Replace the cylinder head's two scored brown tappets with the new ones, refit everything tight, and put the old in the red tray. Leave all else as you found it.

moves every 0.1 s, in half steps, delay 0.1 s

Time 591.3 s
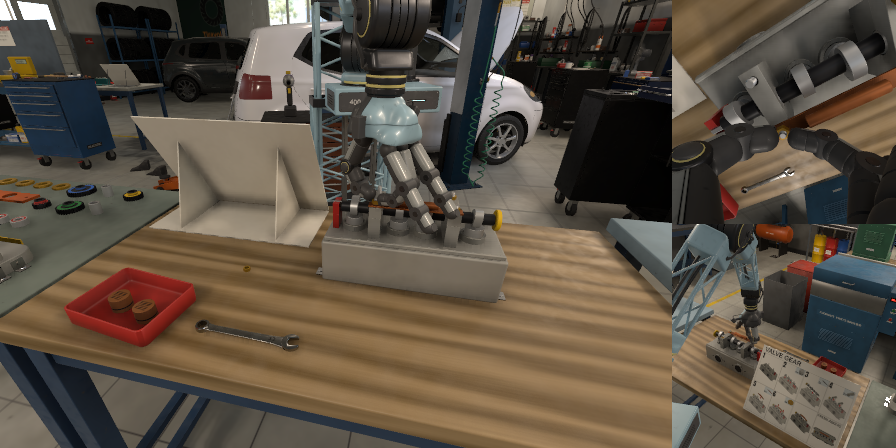C528 R517559381498600501571502429008t500483658i530624657m500514659r470620661e498411462

R498500501500576500500t500509495i500491507r500494505
R500500500502592499500t500507496i500493506m500489494r500493505
R500500500502596499500t500506497i500495504m500489495r500495504
R500500500500594500500i500497502m500490495r500496503e534496500
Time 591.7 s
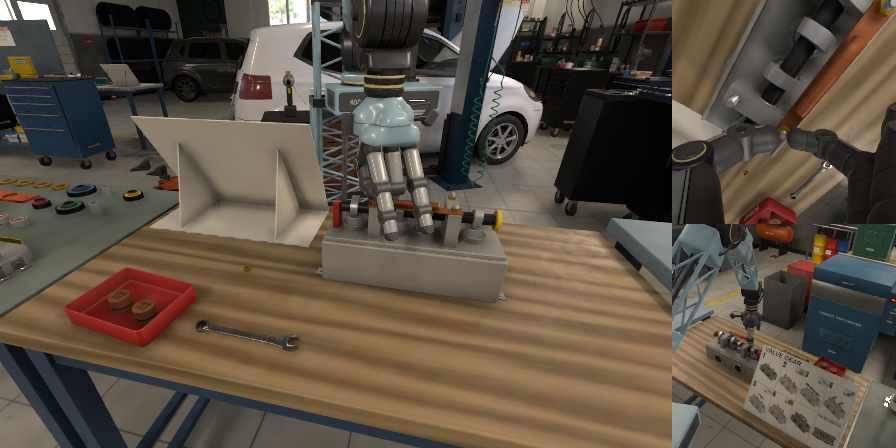C528 R516559381500600503525503403006t500484657i530611668m500513659r470612668e504410462

R500502500500594500500r500495503
R500502500500594500500t500505497i500498501m500491496r500497502
R500502500500594500500i500498501m500492496
R500502500500594500500i500497502r500497501
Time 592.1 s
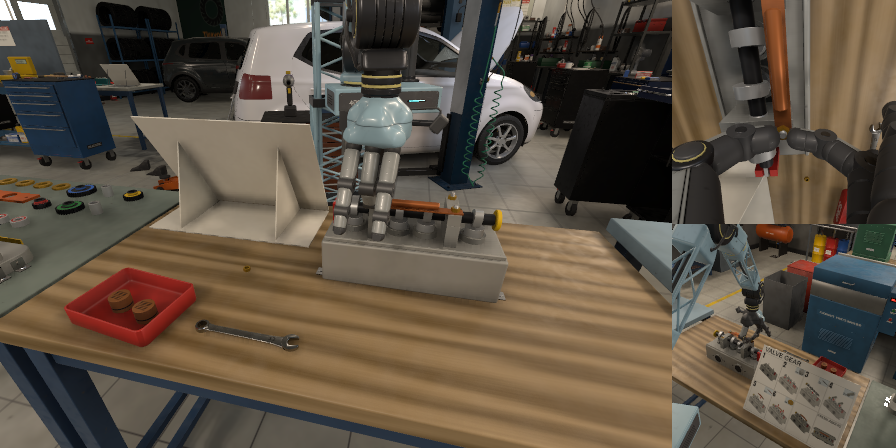C528 R516559381501600502459502409006t500484658i530608670m500513659r470607671e511409462

R500502500502594499500t500504498i500495503m500493497r500498501
R500502500502594499500i500496502r500497502
R500502500501588502500i500498501r500495503
R502502499501558502500i500498501r500497502
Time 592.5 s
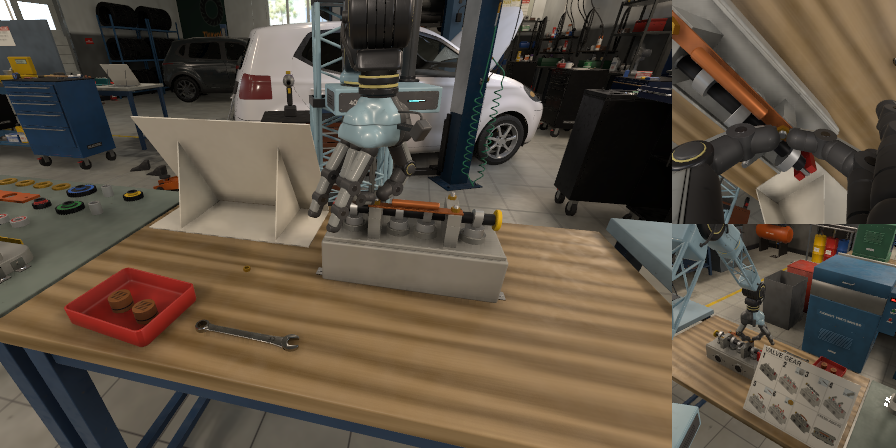C528 R516559381503600501411503455006t500484658i530603673m500513659r470605672e519408462

R502502499i500497501m500494497r500499500
hold
Ri500497501r500499500
Rt500503499i500498501m500495498
Rt500501499i500500501m500498499
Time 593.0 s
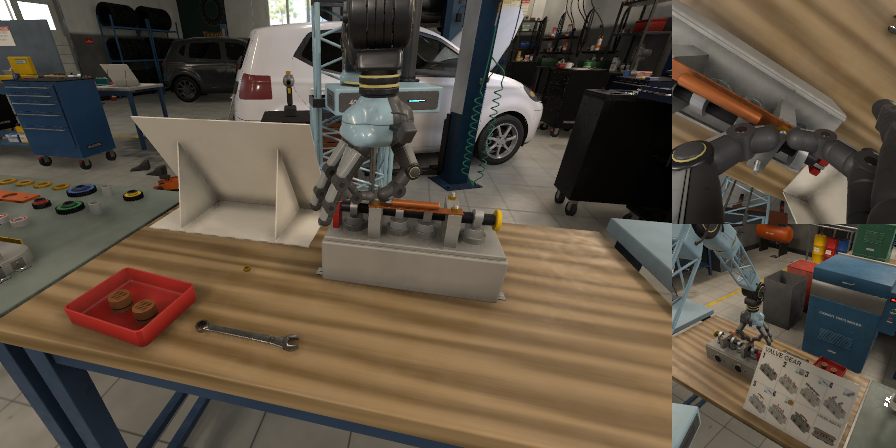C528 R516559381502600501404503472006t500484658i530599674m500513659r470601673e523408462

R502500499500496500500t500499500i500501500m500501500r500501500
R502500499500492500500i500501499r500501500
R500500500500482500500t500498500m500501500
R500500500500452500500t500498500m500502500
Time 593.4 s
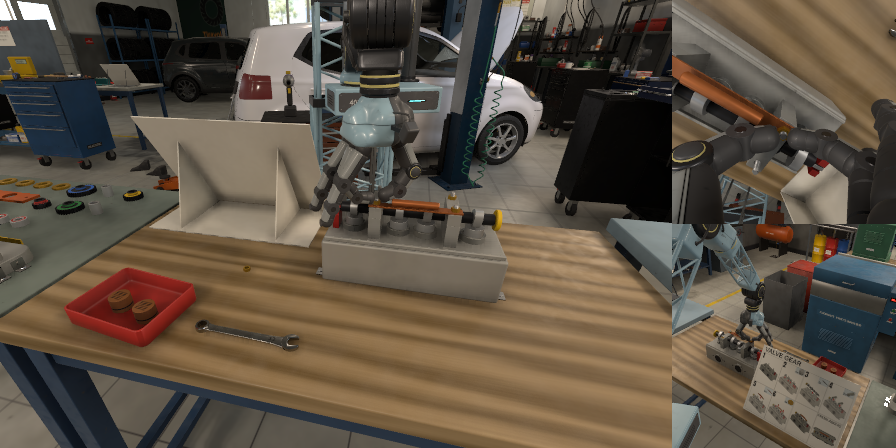C528 R516559381502600501405503468007t500483658i530600674m500514659r470602673e523408462

R500500500498422501500t500498500m500502500
R500500500498408501500i500504498m500502500r500502498e455502499
R500500500500406500500i500513492r500511492
R500500500500406500500i500518488r500517488
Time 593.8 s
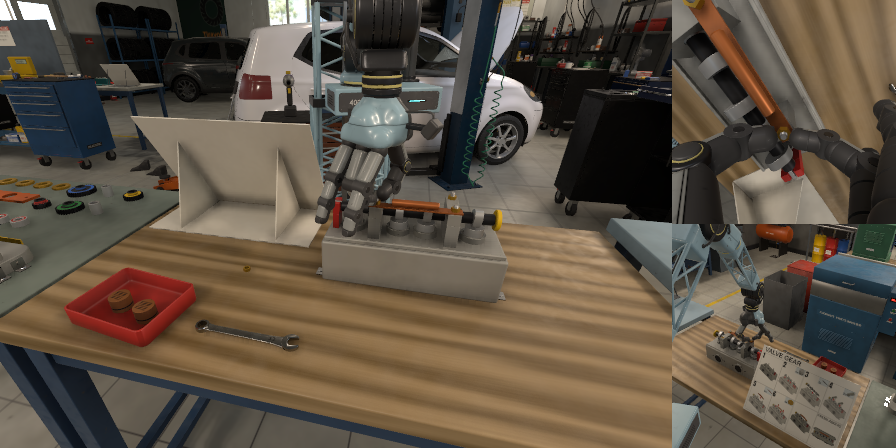C528 R516559381501600502435502424011t500481658i530602673m500516659r470603673e518408462

R500500500500406500500i500516489r500516489
R501500502500406500500i500511492r500511492
R498500501500406500500i500507494m500501501r500507495
R498500501500406500500
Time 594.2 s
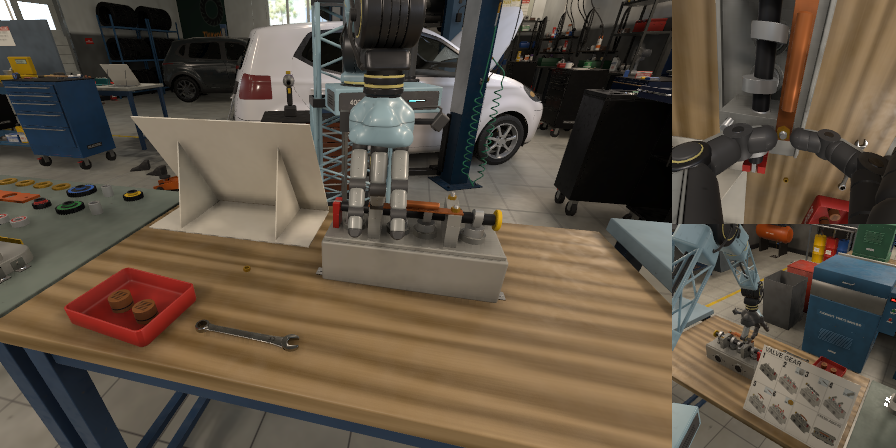C528 R517559381500600502489502401012t500481658i530620661m500516659r470620661e509409462

R500498500500406500500i500503498r500502498
R501500502500406500500
R500500500500412500500r500502498
R500502500500444500500r500503497
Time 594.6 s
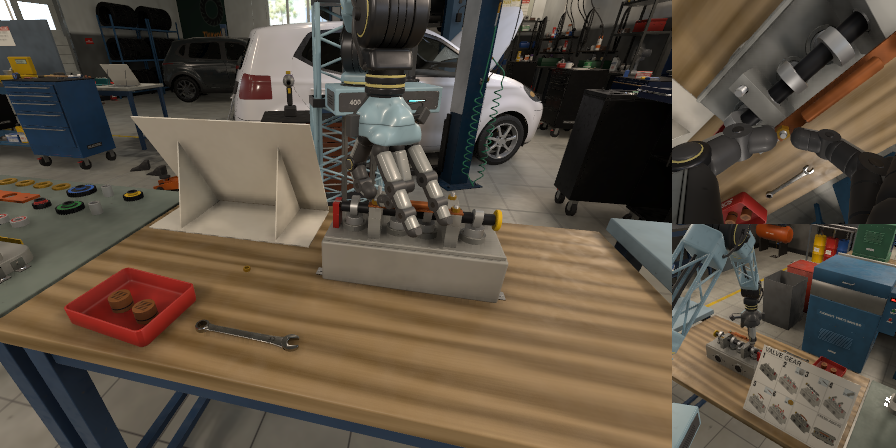C528 R516559381498600502561503420012t500481658i530625657m500517660r470622659e501410462

R500500500
R501500502500498500500
R500500500r500504496
Rt500502500m500498500r500503497
Rt500500501m500499499
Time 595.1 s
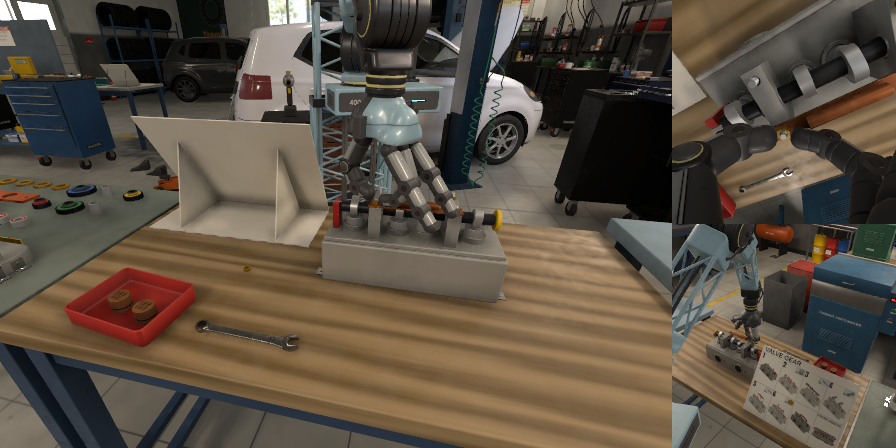C528 R516559381498600502573503432012t500481658i530625657m500517660r470622659e498411462

R500500500500502500500t500503499i500498502m500494497r500501499
Rt500501500i500500499m500499500r500503497
R500500500500502500500
R500500500500506500500t500502499i500499501m500497499r500502498
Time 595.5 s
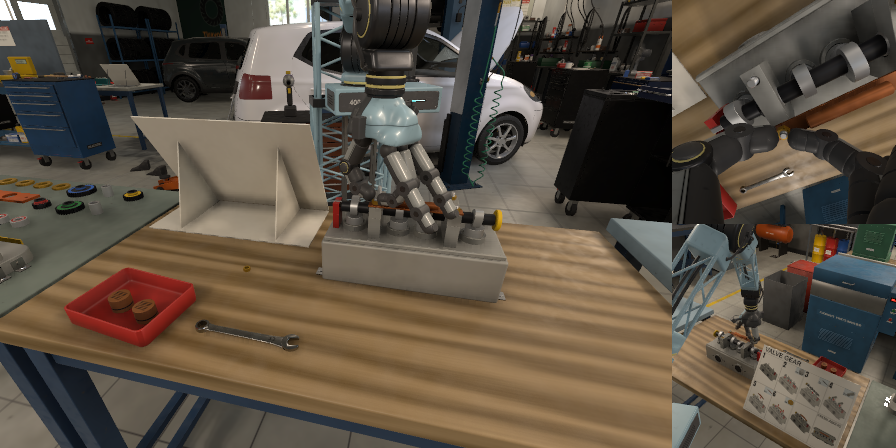C528 R516560381498600502573503431008t500483657i530624658m500514659r470621661e499411462

R500500500500516500500t500503499i500499500m500496498r500501499
R500500500500544500500i500499500r500500499
R500500500500574500500i500499501m500496499r500500499e526494499
R500500500500592500500t500503499i500494505m500495498r500500499
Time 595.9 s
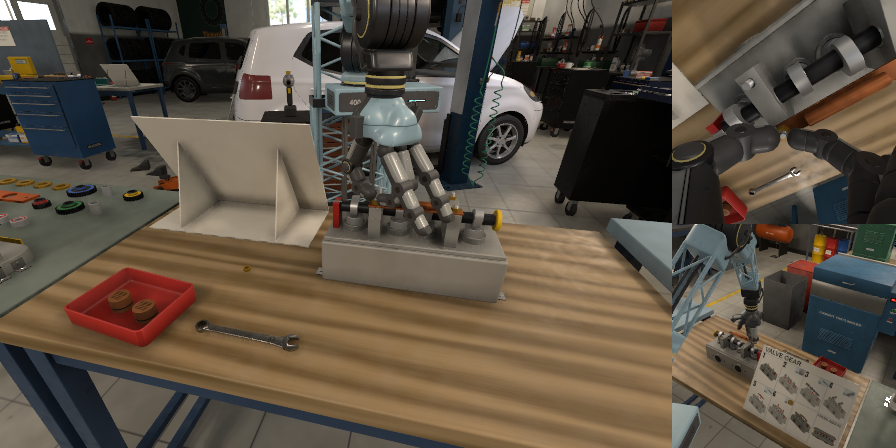C528 R516560381498600502562503422006t500484657i530620661m500513659r470618663e500411462

R500500500500596500500t500504498i500492506r500501499
R500500500500596500500i500495504m500494497r500501499
R500500500500594500500t500505498i500495504m500493497r500501499
R500502500500594500500t500505497i500494504m500492496r500500499
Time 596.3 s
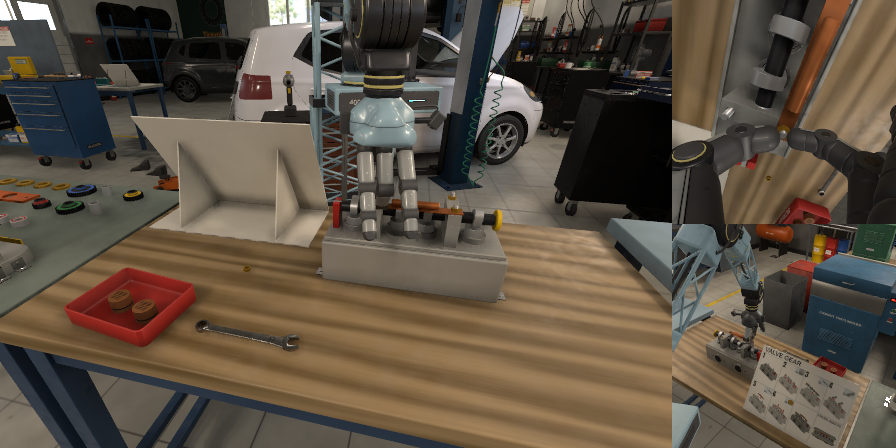C528 R516559381500600503500503400006t500484658i530614666m500513659r470613667e508409462

R500502500500594500500t500506497i500495503m500491496r500499500
R500502500500594500500i500497502r500499500
R500502500500594500500i500494503r500501499
R500502500500594500500i500493504m500492496r500503498e534500500
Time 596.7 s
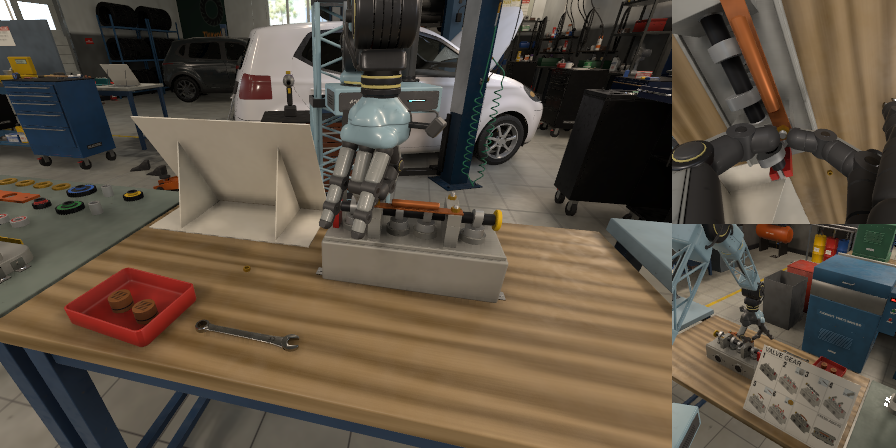C528 R516559381501600502437502422006t500484658i530609669m500513659r470606672e516408462

R500502500500588500500t500505497
R502502499500556500500i500494503m500493497r500504497
R502502499500522500500
Rt500505498i500496502
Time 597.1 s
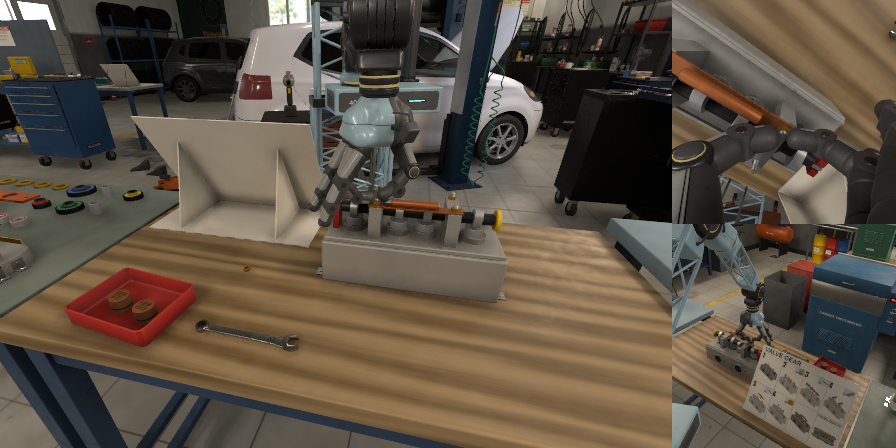C528 R516559381502600501405502470006t500484658i530601674m500513659r470605672e523408462

Ri500496502
Rt500503498i500497501m500495498r500505497
Rt500501499i500501500m500498499r500502499
R502500499500496500500t500499500i500503499m500500499r500501500
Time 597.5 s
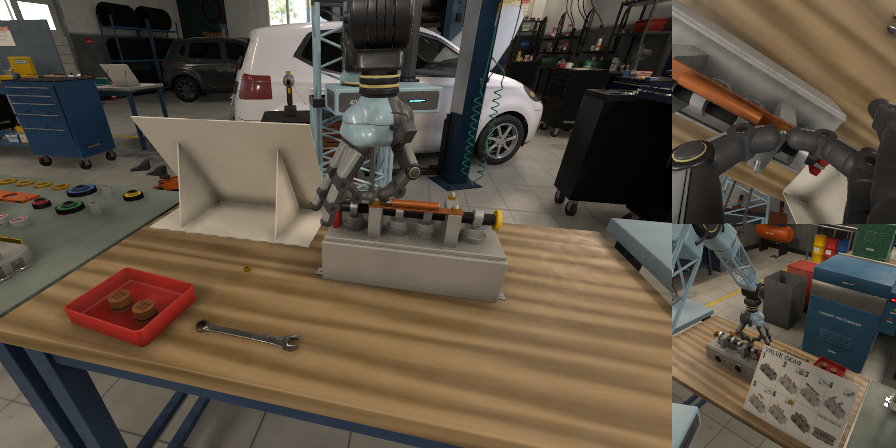C528 R516559381502600501404502472006t500484658i530596676m500513659r470603674e523408462

R502500499500492500500m500501500
R500500500500480500500t500498500m500501500
R500500500500452500500t500498500m500501500
R500500500500424500500t500498500i500504497m500503500r500502499
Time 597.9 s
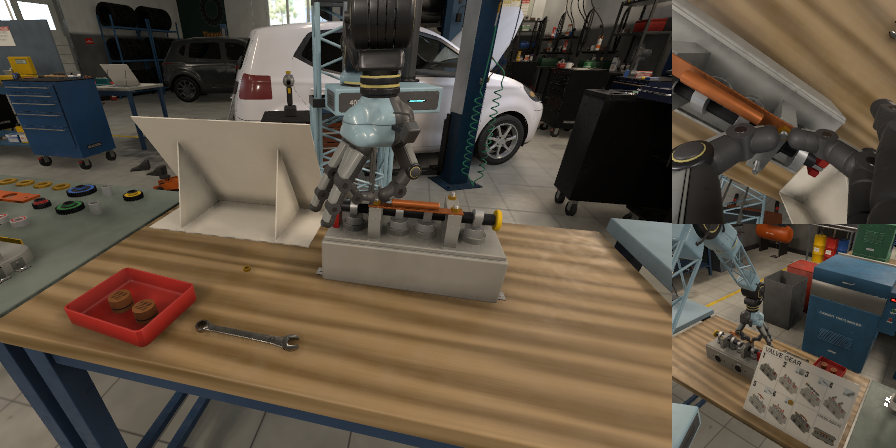C528 R516559381502600501406502466008t500483658i530599675m500514659r470603673e522408462

R500500500500408500500t500498500i500512492r500510493
R500500500500404500500i500515491r500513491
R500500500498406501500i500515490r500514489
R500500500498406501500i500513491r500511491
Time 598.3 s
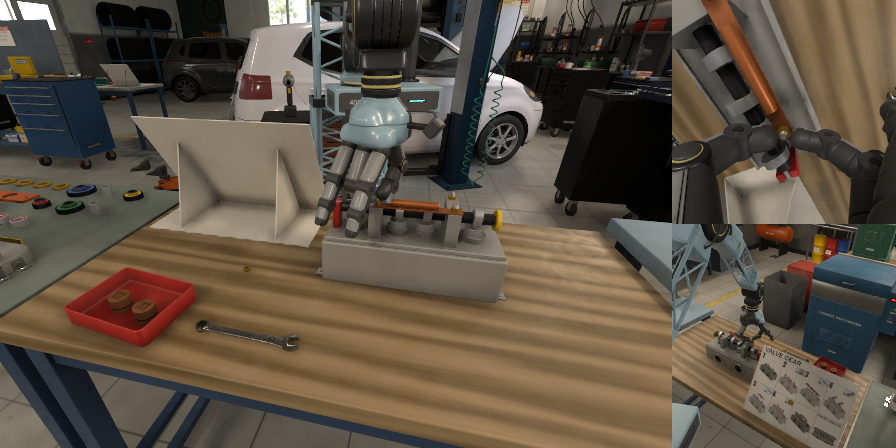C528 R516559381501600502442502419012t500481658i530609669m500517659r470611668e515409462

R500500500500406500500i500509492r500508493
R500498500500406500500i500506495r500506495
R498500501500406500500i500503497m500500501e456506501
R501500502500406500500
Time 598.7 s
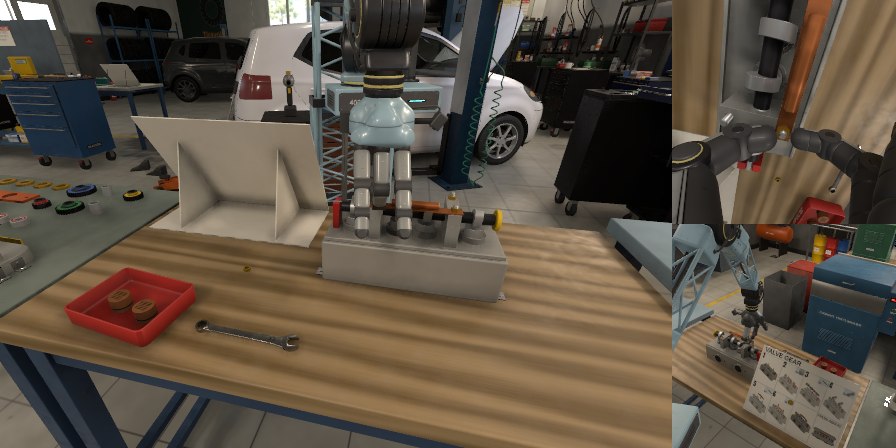C528 R516559381500600502497502400013t500481658i530621660m500517659r470622659e508409462

R500500500500406500500i500505496
R500500500498412501500
R500500500498444501500i500503497
R500502500
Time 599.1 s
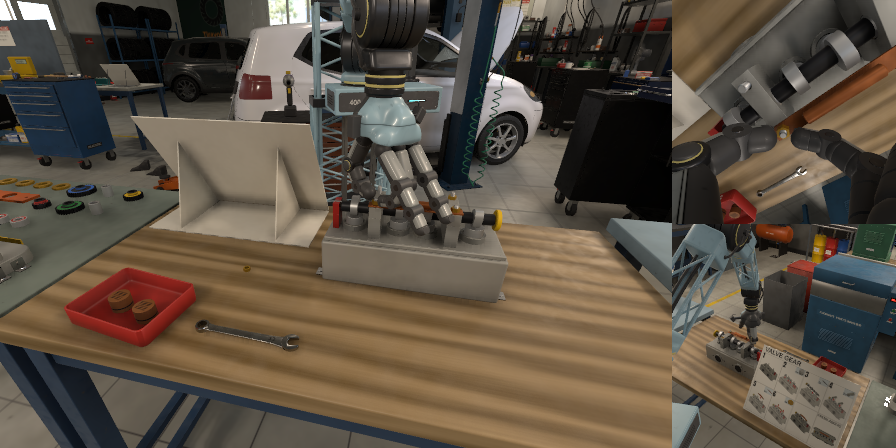C528 R516559381498600502561502421013t500481658i530623658m500517660r470625657e499411463

hold
hold
Rt500502501m500498500
Rt500501500
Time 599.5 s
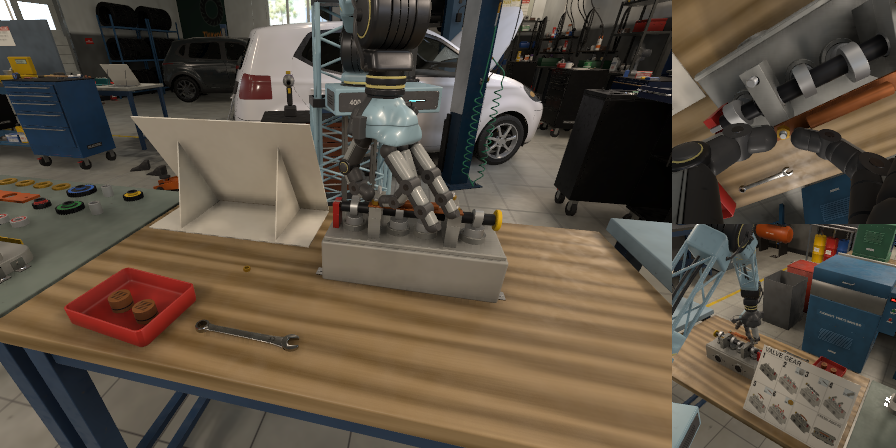C528 R516560381498600501573502432012t500481658i530625657m500517660r470625657e499411463

Rt500503498i500498502m500494497r500498502
R500498500500502500500t500501500i500500501m500498500r500500499
R500498500500506500500m500499500r500500499
R500500500502516499500t500502500i500498501m500497499r500498502
R500502500502544499500t500503499i500497503m500495498r500497503
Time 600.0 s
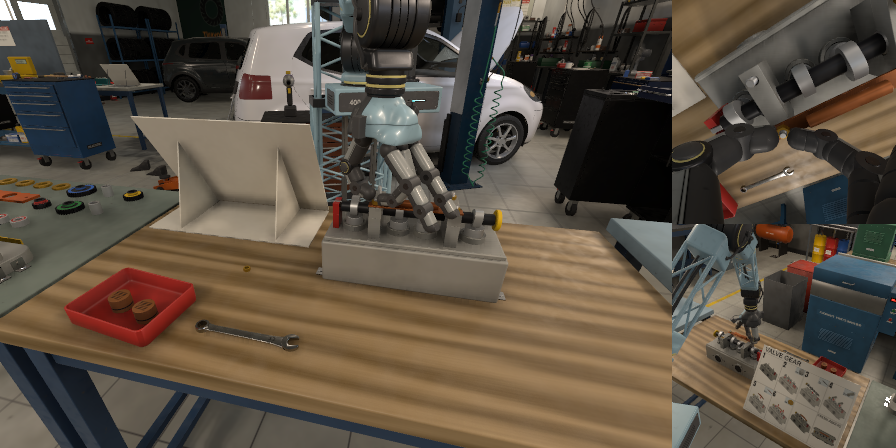C528 R516559381498600501571502430008t500483658i530625657m500514660r470623658e499411463

R498502501500574500500i500497503r500495505e527496498
R500500503500592500500t500503498i500498501m500495498r500494505
R500500503502596499500t500504498i500497502m500494497r500493505
R501500502502596499500i500495504m500493497r500495504
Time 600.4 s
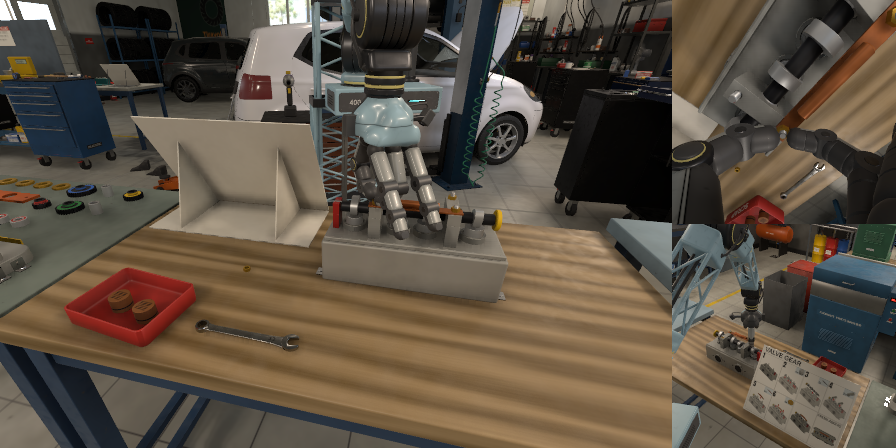C528 R516560381499600502534502406006t500483658i530619662m500513659r470620662e504410462

R501500502500596500500t500504498i500492506m500492497r500493505
R500500500500594500500t500505498i500492506m500491496r500492505
R501500502500594500500i500493505r500492505
R501502502502594499500i500494504m500492496r500492505
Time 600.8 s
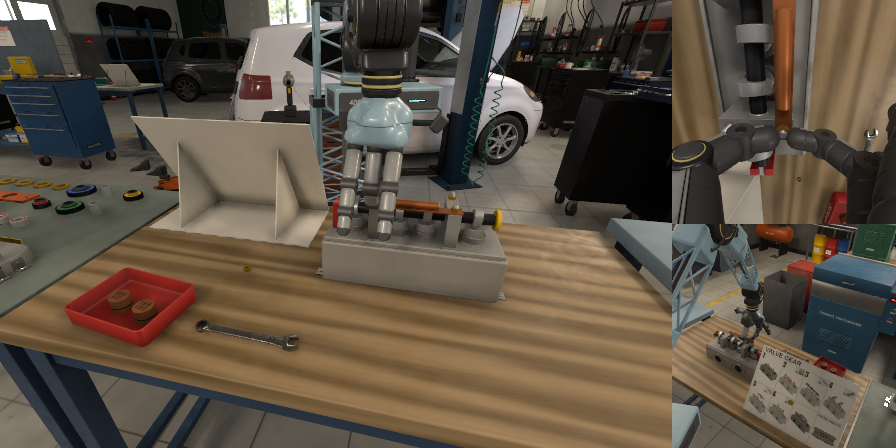C528 R516559381501600502466502406006t500484658i530611668m500513660r470611668e512409462

R501502502500594500500t500504498m500493497r500492505
R501502502500594500500m500494497r500493504e536498498
R502502499501588502500t500503498i500498501
R502502499500556500500m500495497
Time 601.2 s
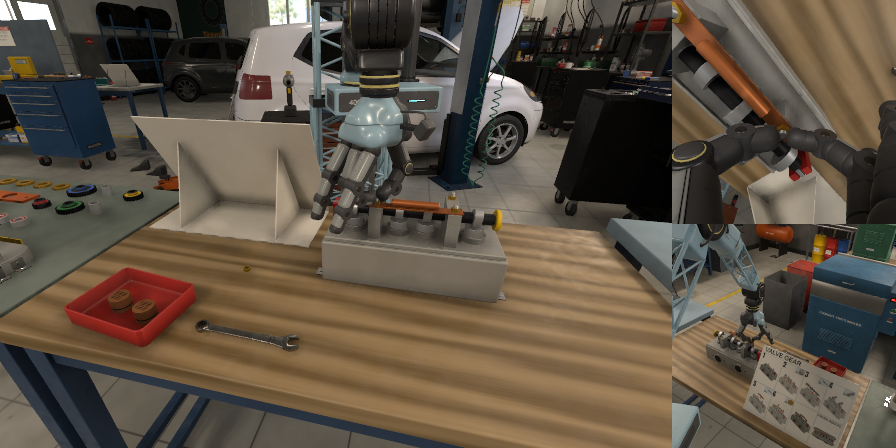C528 R516559381502600501415502448006t500484658i530606672m500513660r470601674e520408462

R502502499500522500500m500495498r500499500
Ri500499500
Ri500498501m500494497r500498500
Rm500495498r500498501
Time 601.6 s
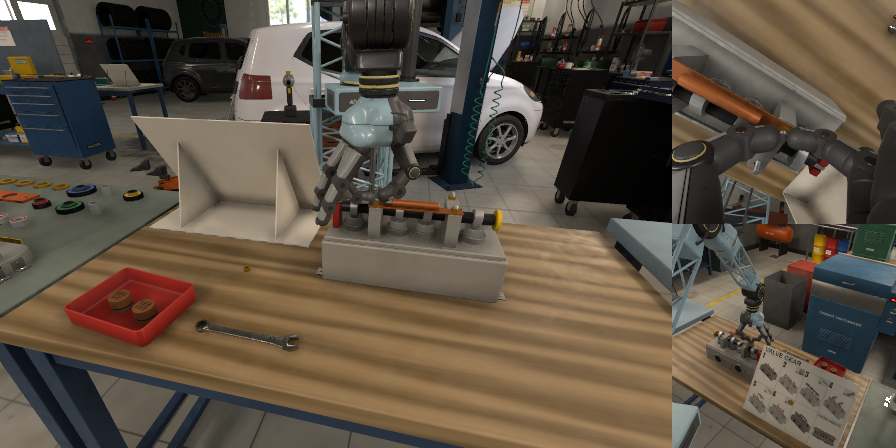C528 R516559381502600501404503472006t500484658i530604672m500513660r470599675e523408462

R502500499t500501499i500501500m500498499r500500501
R502500499500496500500t500499500m500501500r500501500
R502500499500492500500
R500500500500482500500t500498500m500501500
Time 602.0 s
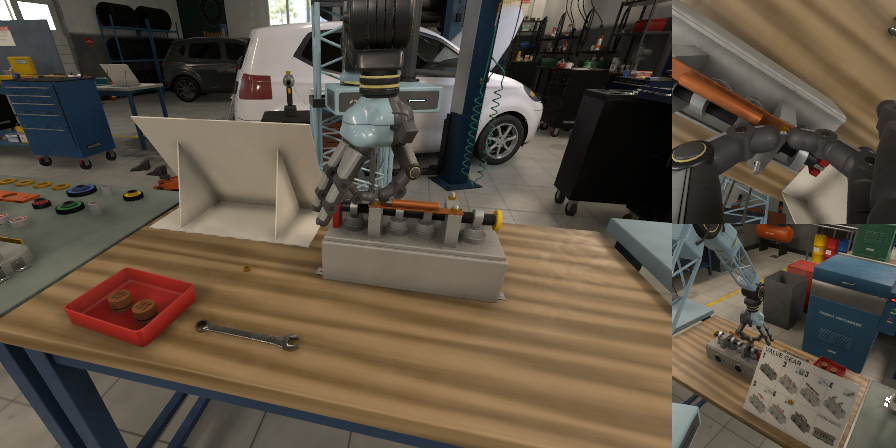C528 R516559381502600501405503470007t500484657i530604672m500514660r470598675e523408462

R500500500500452500500t500498500m500501500
R500500500500424500500t500498500m500502500
R500500500498408501500i500506496m500502500r500508496
R500500500498404501500i500509494m500502500r500512493
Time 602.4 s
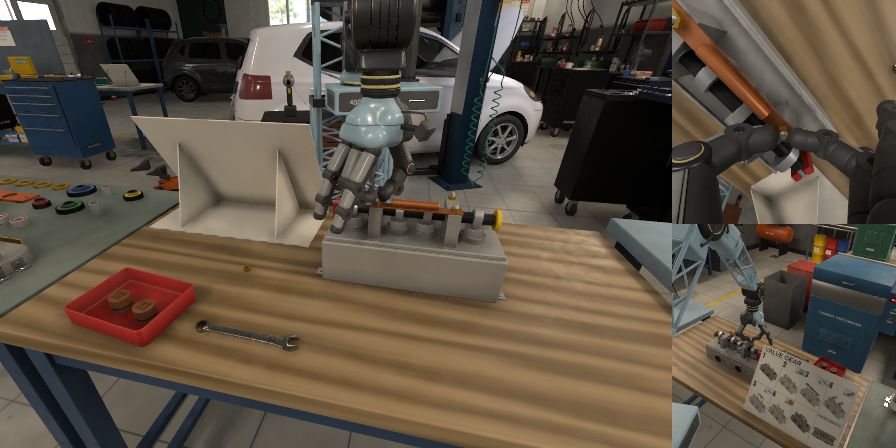C528 R516559381502600502423502436010t500482658i530604672m500515660r470599675e519408462

R500498500500404500500i500510493r500516490
R498498501500406500500i500510492r500514490
R498500501500406500500i500510492r500513490
R501500502500406500500i500509492r500509493
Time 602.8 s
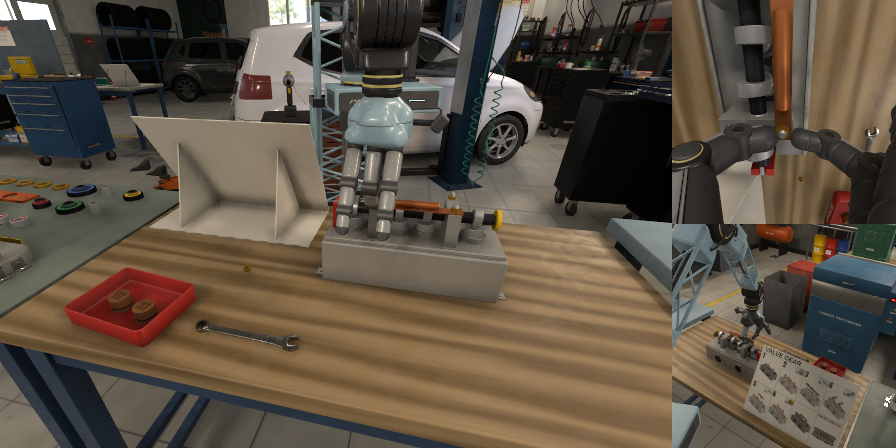C528 R516559381500600502481502402012t500481657i530616664m500517660r470616664e511409462

R502500499500406500500i500506495r500506495e456508501
R500500500500408500500i500504497
R498500501500408500500r500501499
R501500502498412501500r500501499
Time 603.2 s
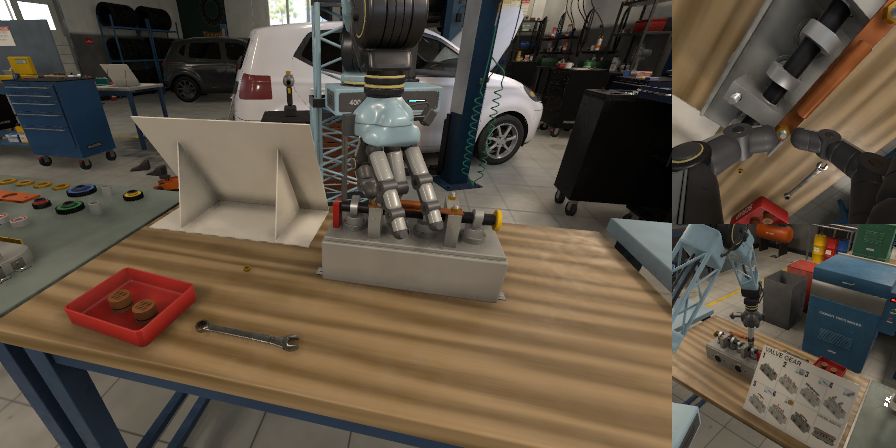C528 R516559381499600502539502408012t500481657i530624657m500517660r470623658e503410462

R500502500498444501500r500501499
R500502500500478500500
R500500500
hold
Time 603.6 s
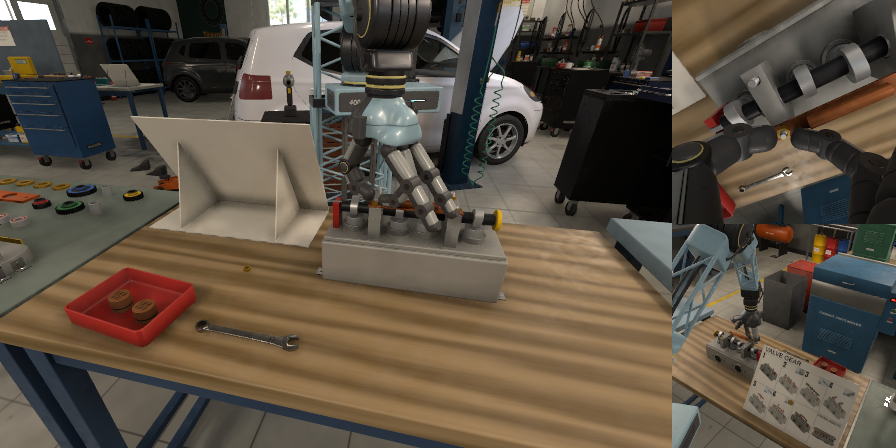C528 R516560381498600501574502432012t500481657i530625657m500517660r470624657e498411462

hold
R500500500
Rt500503500m500497500
R500500500500502500500t500505500m500495500
hold
Rt500504500m500495500
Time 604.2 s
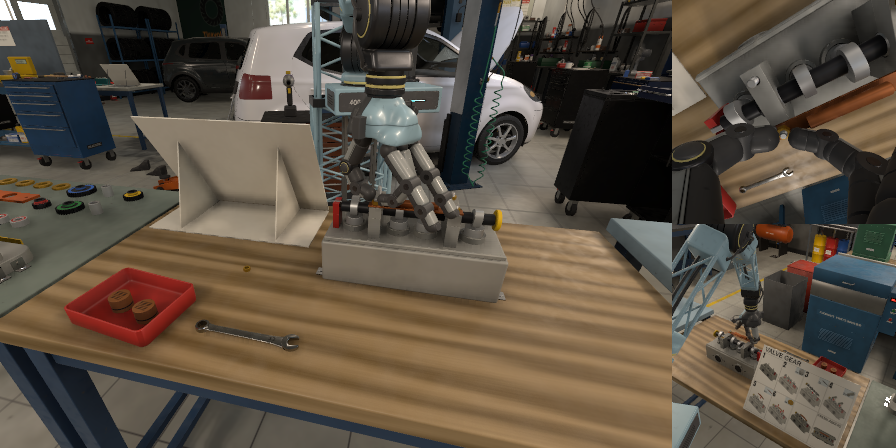C528 R516560381498600502573502431006t500484658i530625657m500514660r470625657e498411462

R500500500500504500500t500501499m500496498r500499501
R500502500500508500500t500506496i500497503m500489493r500494505
R500502500500522500500t500511493i500493506m500481488r500493506
R500500500500542500500t500512492i500492507m500480487r500492506
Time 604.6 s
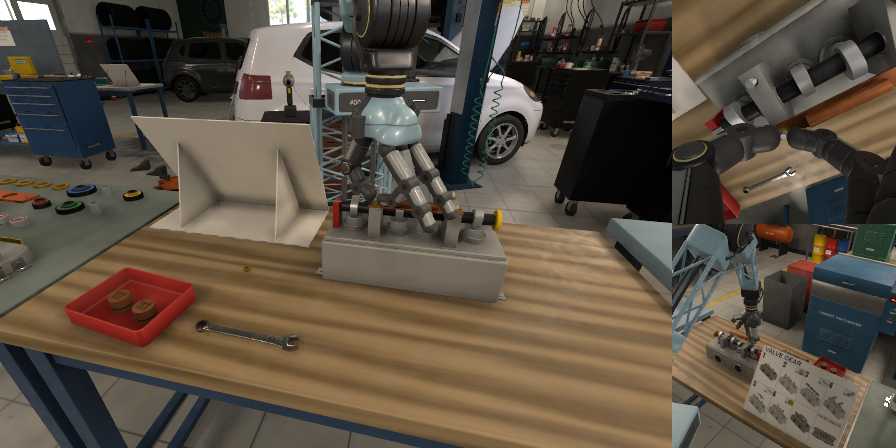C528 R516559381498600502570502428006t500484658i530623658m500513660r470621660e499411462

R500500500500558500500t500513492i500492506m500479487r500492506
R500500500500564500500i500492506r500492506
R500502500500564500500i500492506r500492505e520498499
R500502500500564500500i500492505r500492505
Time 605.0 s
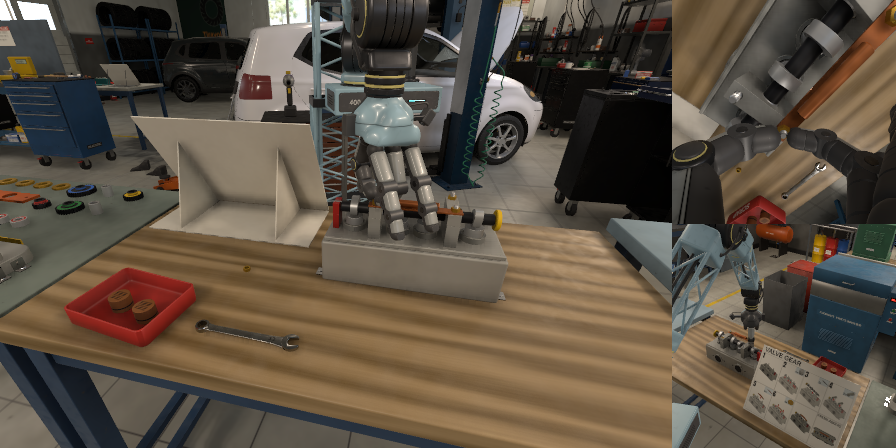C528 R516559381499600502535503407005t500484658i530613667m500513660r470612667e504410462

R500502500500564500500i500494504r500492505
R500502500500564500500r500492505
R500502500500564500500i500496502r500492504
R500502500500564500500i500497502r500493503
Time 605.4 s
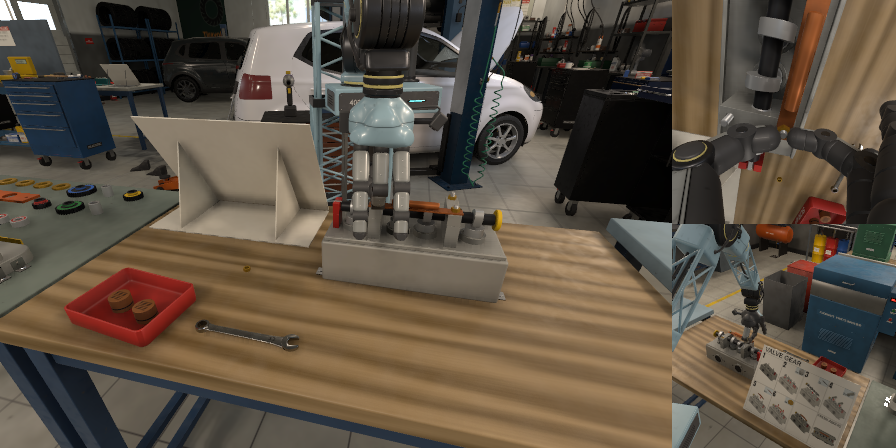C528 R516559381500600503490503401005t500484658i530606671m500513660r470602673e508409462

R500502500500564500500
R500502500500564500500i500497501r500496502
R500502500500564500500i500499500
R500502500500564500500i500499500
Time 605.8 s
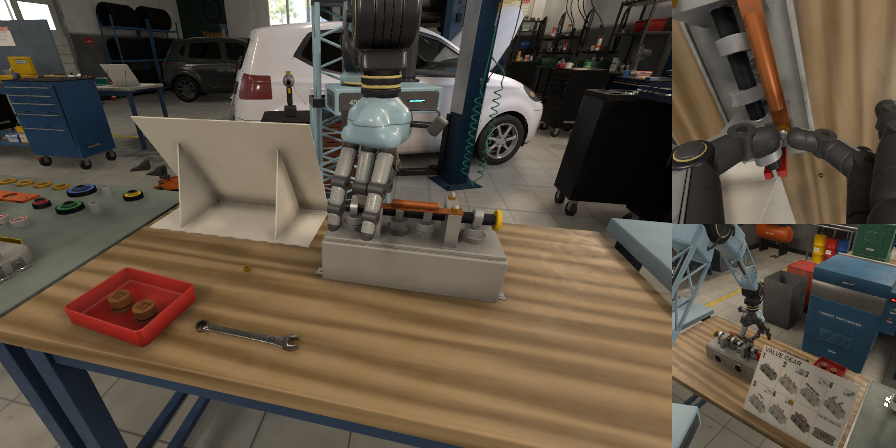C528 R516559381501600502447502415006t500484658i530602674m500513660r470595676e514409462

R500502500500550500500t500514491i500496502
R500502500500526500500
R500502500500508500500
hold
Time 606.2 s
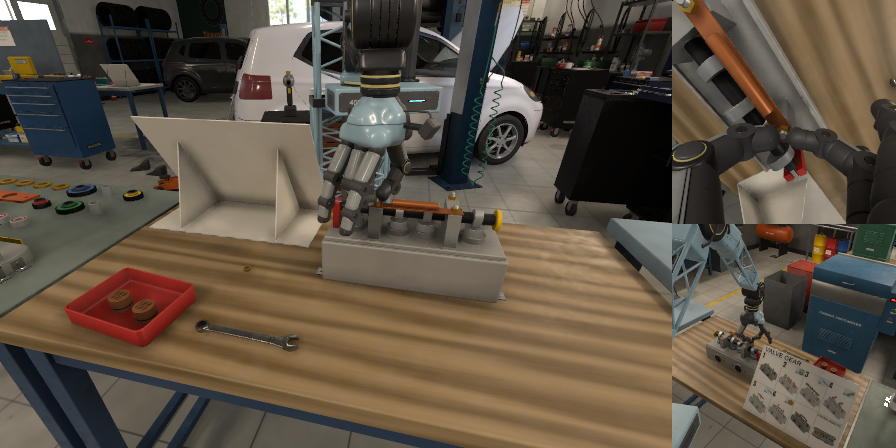C528 R516559381502600502425502433007t500484659i530599675m500514661r470594677e518408462

hold
Rt500508496m500488494
Rt500499500m500499500
Rm500501500
R500500500t500499500
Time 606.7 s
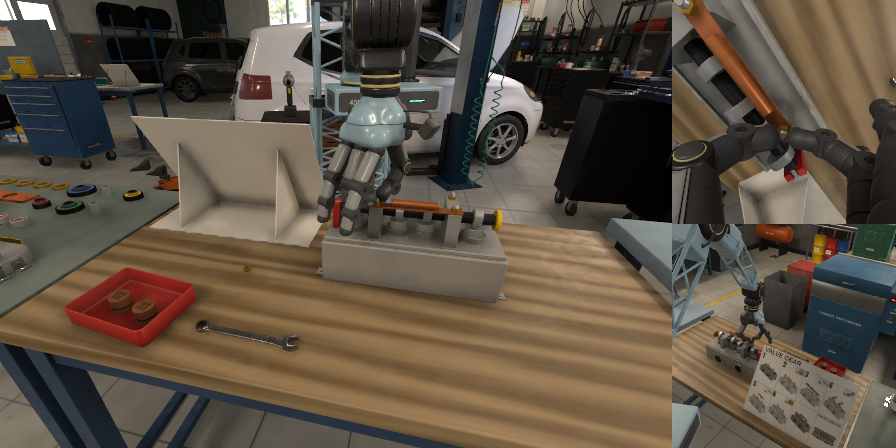C528 R516559381502600502425502434007t500483659i530598675m500513661r470594677e518408462

R500488500t500499500m500502500
R498472501t500498500m500502500
R496466501500502500500t500495500i500511494m500505500r500513494
R489472502500504500500i500516490r500517491
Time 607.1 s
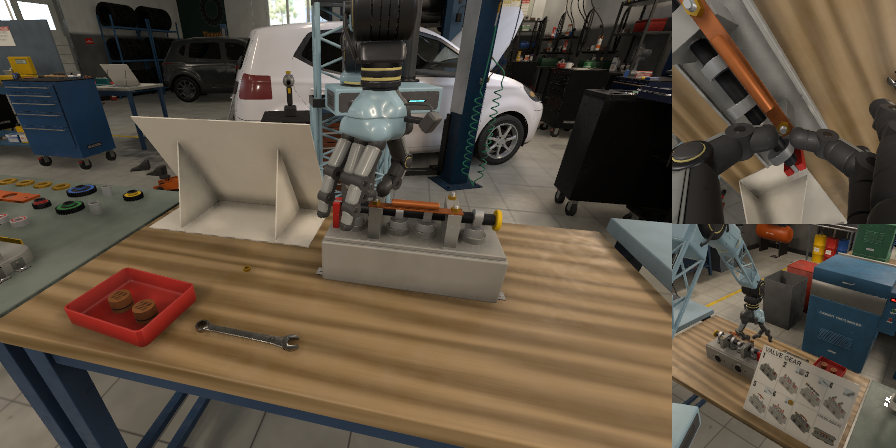C528 R516556381502600502425502434010t500482659i530598675m500516661r470595676e518407463

R477486501500508500500t500497499i500516490r500521487
R464494502500512500500t500499499i500514490r500517487
R447502503500518500500i500512491r500513490
R433510505500522500500i500508493r500508494
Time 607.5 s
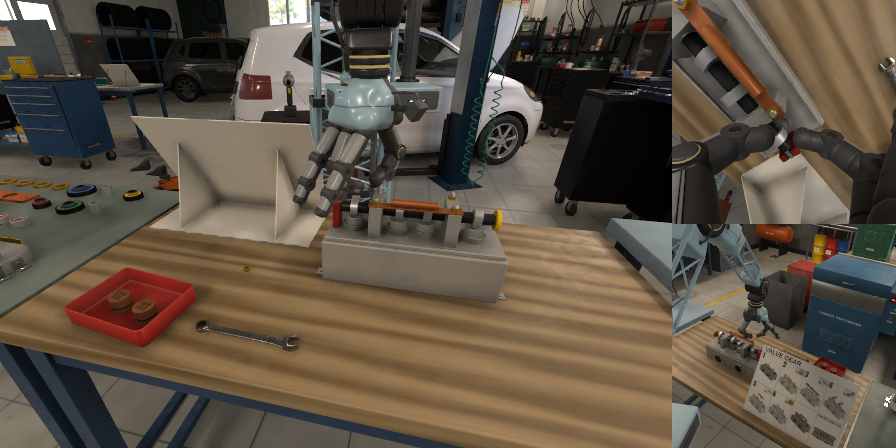C528 R511553381502600501421502439018t500478658i530618663m500519661r470618662e517405466

R412522505502530499500i500505496
R396530505500536500500r500501499e453518485
R392532506500538500500r500501499
R395530506500536500500
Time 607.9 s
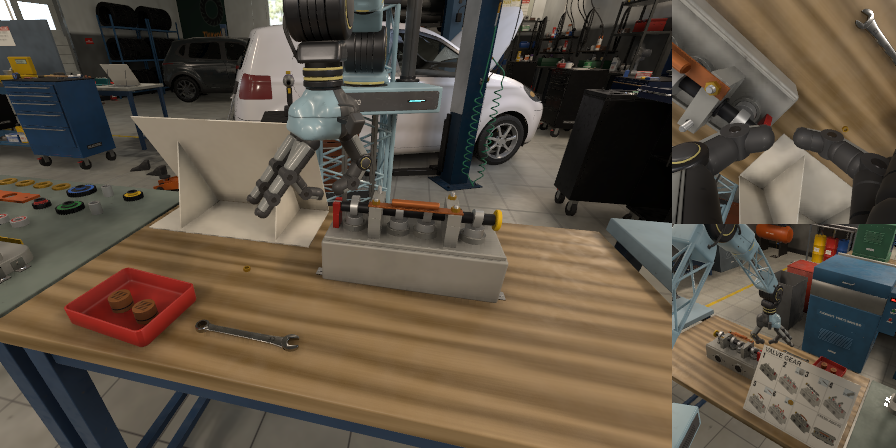C528 R492558382502600501409502458018t500478658i530625657m500519661r470623659e510408464

R407528506500532500500r500503497
R420528505500528500500
R429528506498524501500
R436530505498522501500
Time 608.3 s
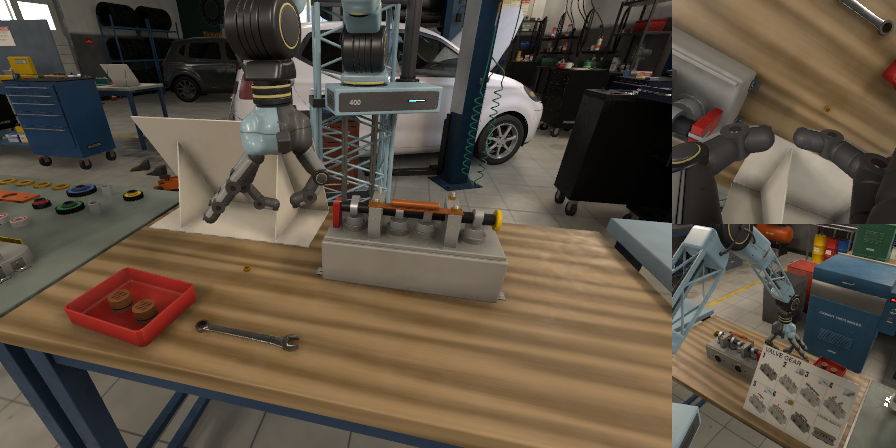C528 R474564383503600501402503479018t500478658i530625657m500519661r470623659e502412460

R443530501498520501500
R447534503500518500500
R454534502500516500500
R459536504500514500500
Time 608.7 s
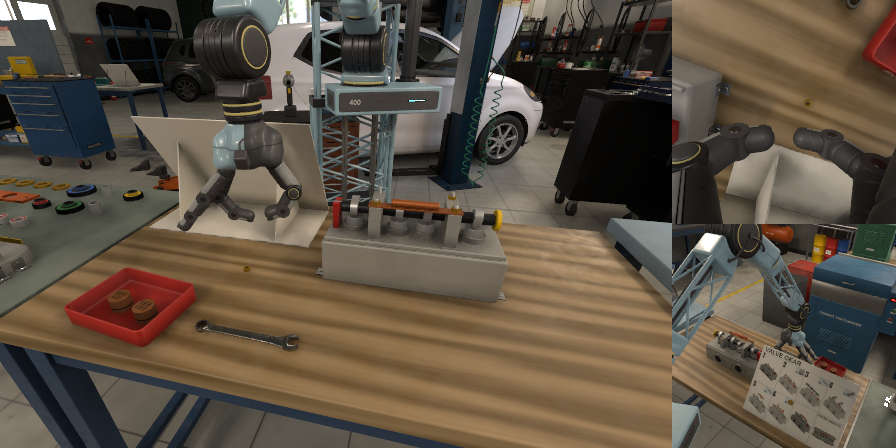C528 R462570384503600501400503493018t500478658i530625657m500519661r470622659e496417457

R464538502498512501500
R471540503498510501500
R479542503500508500500
R483540502500506500500
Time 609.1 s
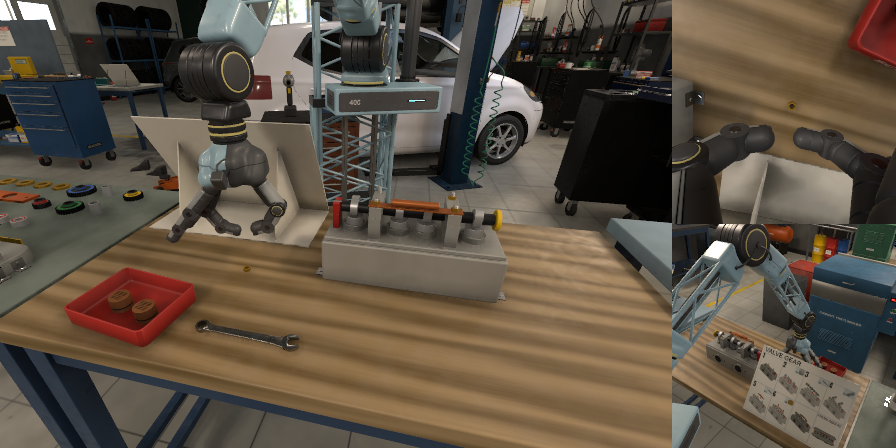C528 R455578384503600500400503501018t500478658i530625657m500519661r470622659e492423454

R487540500
R494534500498502501500
R500522500
hold
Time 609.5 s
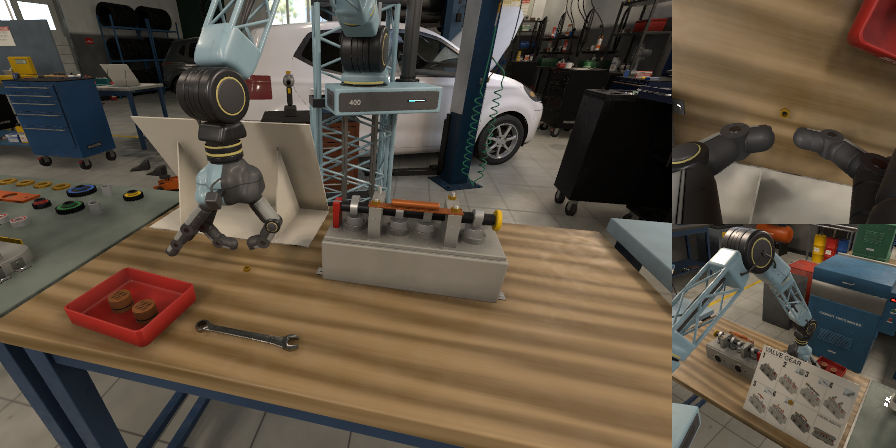C528 R453586384503600500400503504018t500478658i530625657m500519661r470622659e489428450

R500500500
hold
R500502500
R501514502501502502500
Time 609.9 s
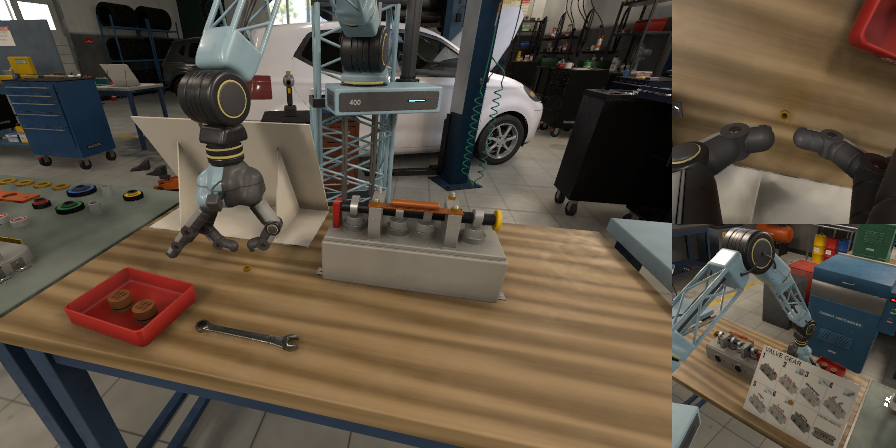C528 R453586384503600500400503504018t500478658i530625657m500519661r470622659e489429450

R501530502501504502500
R501542502501504502500
R500544500500504503500
R500534500500504503500
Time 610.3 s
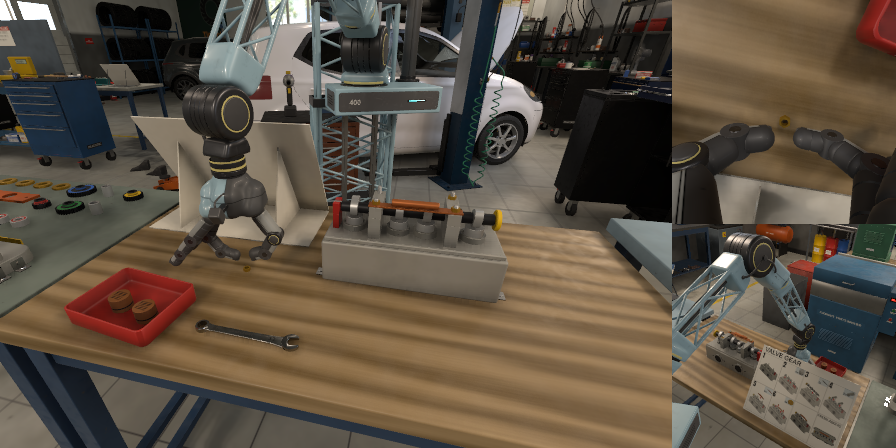C528 R453593384502600501400502506018t500478658i530625657m500519661r470622659e490432447

R501524502
R500514500
R500512500
hold
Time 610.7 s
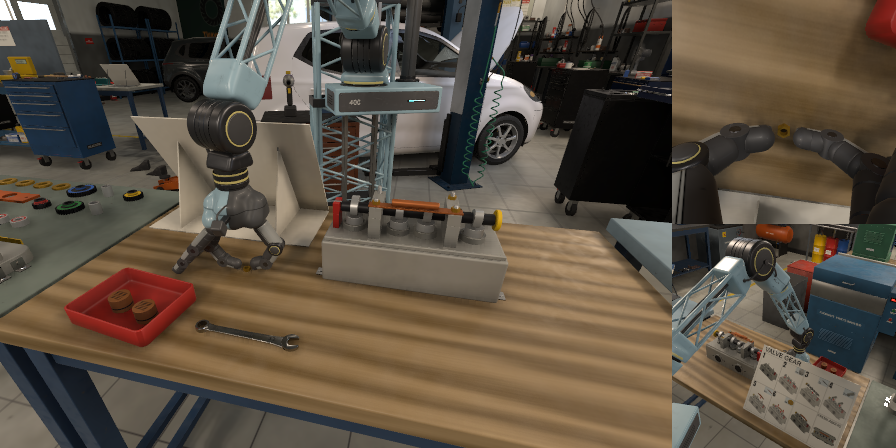C528 R453597384501600501400501507018t500478658i530625657m500519661r470622659e490436445

hold
hold
R501500502t500502500m500497499r500502498
Rt500505500m500494499
hold
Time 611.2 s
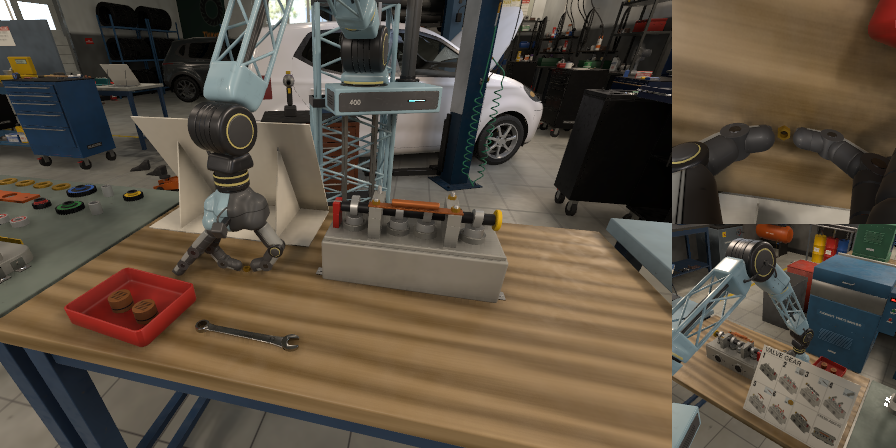C528 R453598384501600501400501507017t500479658i530625657m500519661r470622659e490437445

Rt500504500m500495500r500503497
Rt500503500m500495500
Rt500499500m500500501
Rt500501498i500498501m500496497r500502498
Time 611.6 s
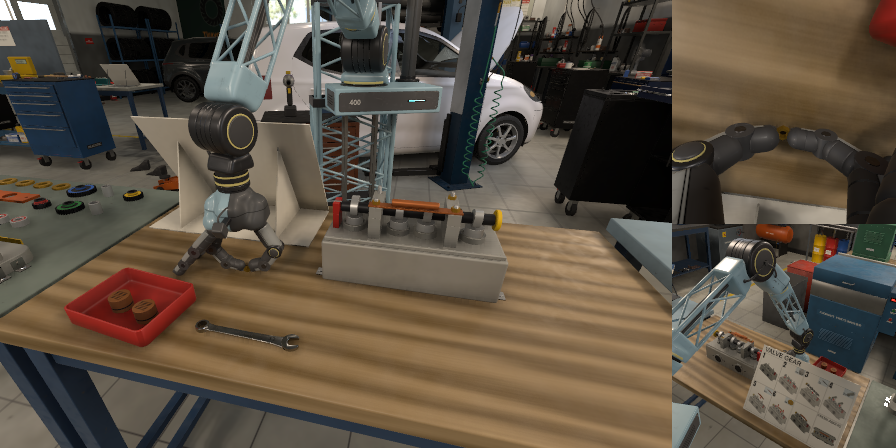C528 R454598384501600501400501507007t500483658i530625657m500514660r470621660e490437445

Ri500497503r500501499
R500500500t500503499i500495504m500495498r500500499
R500494500i500494504
R500488500t500504499i500497502r500500499
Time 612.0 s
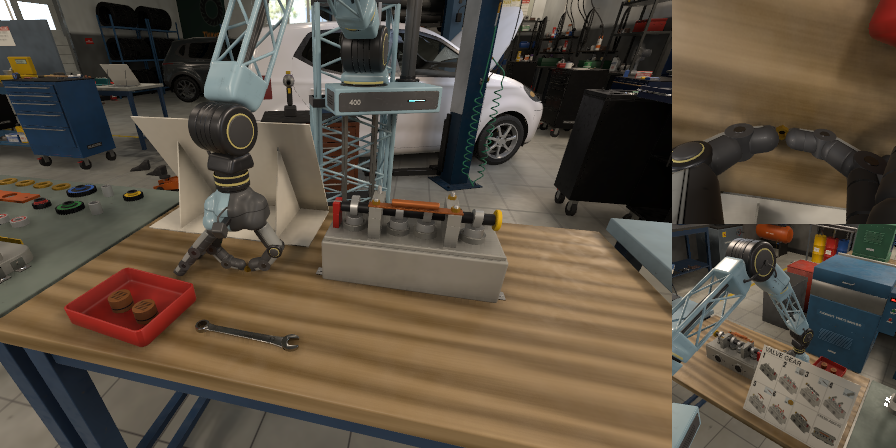C528 R454598384501600501400501507006t500483657i530623659m500512659r470620661e490437445

R500478500t500505498m500494497r500501499
R500472500i500504497m500493497
R500470500t500506497i500504497m500492496r500503498
R500474500
